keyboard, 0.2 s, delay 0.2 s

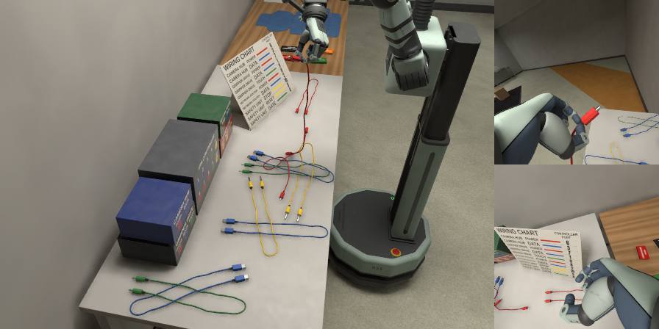R 260 719 1853, -8 53 -84, -56 68 48, 14, tips 14 20 91, 14 58 92, 5 37 62, -8 34 56. L 137 506 1007, -46 85 -27, -50 1 87, 0, tips 14 -30 91, 16 -43 92, 5 -37 53, -8 -36 47. Base. Camera 1867, -1 65 76, 100 1 0

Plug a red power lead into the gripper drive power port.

R> x1 L> r12 s3
